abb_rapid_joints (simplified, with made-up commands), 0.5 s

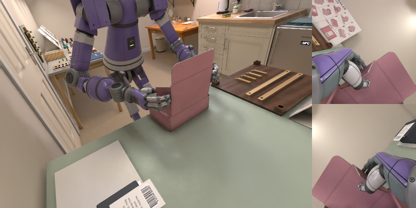R joints 14 33 -13 106 123 1 -3, 518 -176 961, 57 82 0, 82 -57 0, 35, tips 15 27 123, 21 77 125, 4 78 125, -12 75 122. L joints 29 26 -32 101 -21 -5 137, 538 31 962, 40 -91 -1, -91 -40 0, 37, tips 15 -26 123, 21 -77 125, 4 -78 125, -12 -75 122. Torso joints 470. Base. Camera 906 -501 1261, -68 48 -56, 64 75 -14
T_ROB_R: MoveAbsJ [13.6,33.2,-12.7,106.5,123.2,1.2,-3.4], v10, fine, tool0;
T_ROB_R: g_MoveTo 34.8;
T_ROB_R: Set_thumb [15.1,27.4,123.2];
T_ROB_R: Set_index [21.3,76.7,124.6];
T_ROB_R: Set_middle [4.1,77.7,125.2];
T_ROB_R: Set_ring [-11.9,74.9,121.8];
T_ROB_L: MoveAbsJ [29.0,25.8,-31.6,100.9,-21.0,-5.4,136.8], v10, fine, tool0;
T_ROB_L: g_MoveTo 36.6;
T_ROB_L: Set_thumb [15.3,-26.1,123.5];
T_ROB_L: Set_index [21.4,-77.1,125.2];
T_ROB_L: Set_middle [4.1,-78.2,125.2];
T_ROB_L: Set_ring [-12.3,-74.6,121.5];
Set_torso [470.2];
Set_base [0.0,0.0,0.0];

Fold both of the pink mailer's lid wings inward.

T_ROB_R: MoveAbsJ [12.1,33.2,-12.3,107.8,122.8,0.2,-3.4], v30, fine, tool0;
T_ROB_R: g_MoveTo 51.4;
T_ROB_R: Set_thumb [15.1,12.0,124.4];
T_ROB_R: Set_index [21.3,82.1,125.8];
T_ROB_R: Set_middle [4.0,82.2,125.2];
T_ROB_R: Set_ring [-12.2,81.1,121.8];
T_ROB_L: MoveAbsJ [28.0,26.6,-32.2,102.4,-20.6,-5.2,136.6], v30, fine, tool0;
T_ROB_L: g_MoveTo 52.0;
T_ROB_L: Set_thumb [15.3,-11.9,124.5];
T_ROB_L: Set_index [21.4,-82.3,125.2];
T_ROB_L: Set_middle [4.1,-82.7,125.3];
T_ROB_L: Set_ring [-12.4,-81.9,121.6];
Set_base [0.1,-0.1,0.0];
